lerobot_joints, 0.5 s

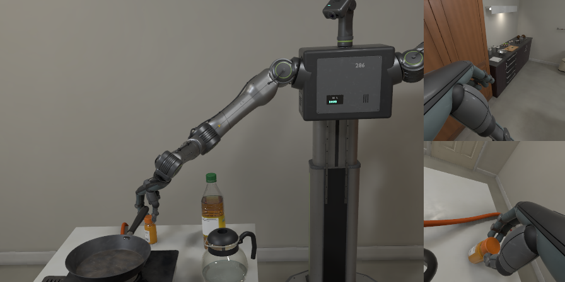R joints 20 52 67 14 -108 109, 490 -786 956, 1 -1 -100, -61 -79 0, 30, tips 17 31 148, 28 78 149, 7 78 148, -12 51 67, -26 50 61. L joints 46 121 138 92 -81 114, 433 416 1533, 49 -24 -84, -62 -77 -14, 114, tips 18 13 147, 25 -124 148, 5 -124 149, -15 -125 145, -33 -123 122. Torso joints 888. Camera 1987 -413 1656, -96 -8 -27, -7 100 -6
{"right_j1.pos": 19.8, "right_j2.pos": 51.6, "right_j3.pos": 66.5, "right_j4.pos": 14.0, "right_j5.pos": -107.7, "right_j6.pos": 109.0, "right_grip.pos": 26, "right_thumb_x.pos": 17.4, "right_thumb_y.pos": 30.6, "right_thumb_z.pos": 147.5, "right_index_x.pos": 28.4, "right_index_y.pos": 78.1, "right_index_z.pos": 148.7, "right_middle_x.pos": 7.1, "right_middle_y.pos": 78.4, "right_middle_z.pos": 148.4, "right_ring_x.pos": -12.0, "right_ring_y.pos": 51.3, "right_ring_z.pos": 66.6, "right_little_x.pos": -25.9, "right_little_y.pos": 49.5, "right_little_z.pos": 60.7, "left_j1.pos": 45.7, "left_j2.pos": 120.7, "left_j3.pos": 138.2, "left_j4.pos": 92.1, "left_j5.pos": -81.0, "left_j6.pos": 114.4, "left_grip.pos": 100, "left_thumb_x.pos": 17.9, "left_thumb_y.pos": 12.6, "left_thumb_z.pos": 147.0, "left_index_x.pos": 25.1, "left_index_y.pos": -124.1, "left_index_z.pos": 148.4, "left_middle_x.pos": 4.8, "left_middle_y.pos": -124.5, "left_middle_z.pos": 149.1, "left_ring_x.pos": -14.9, "left_ring_y.pos": -125.3, "left_ring_z.pos": 144.6, "left_little_x.pos": -33.4, "left_little_y.pos": -123.0, "left_little_z.pos": 122.4, "t1.pos": 888.2}

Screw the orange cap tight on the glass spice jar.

{"right_j1.pos": 19.5, "right_j2.pos": 51.9, "right_j3.pos": 67.5, "right_j4.pos": 14.4, "right_j5.pos": -108.4, "right_j6.pos": 107.9, "right_grip.pos": 13, "right_thumb_x.pos": 20.6, "right_thumb_y.pos": 63.3, "right_thumb_z.pos": 136.6, "right_index_x.pos": 26.1, "right_index_y.pos": 63.7, "right_index_z.pos": 144.6, "right_middle_x.pos": 6.7, "right_middle_y.pos": 62.2, "right_middle_z.pos": 142.5, "right_ring_x.pos": -12.2, "right_ring_y.pos": 51.7, "right_ring_z.pos": 66.2, "right_little_x.pos": -25.4, "right_little_y.pos": 49.5, "right_little_z.pos": 60.8, "left_j1.pos": 46.0, "left_j2.pos": 120.5, "left_j3.pos": 138.2, "left_j4.pos": 92.2, "left_j5.pos": -81.2, "left_j6.pos": 114.4, "left_grip.pos": 100, "left_thumb_x.pos": 17.9, "left_thumb_y.pos": 12.6, "left_thumb_z.pos": 147.0, "left_index_x.pos": 25.1, "left_index_y.pos": -124.1, "left_index_z.pos": 148.4, "left_middle_x.pos": 4.8, "left_middle_y.pos": -124.5, "left_middle_z.pos": 149.1, "left_ring_x.pos": -14.9, "left_ring_y.pos": -125.3, "left_ring_z.pos": 144.6, "left_little_x.pos": -33.4, "left_little_y.pos": -122.9, "left_little_z.pos": 122.4, "t1.pos": 887.9}
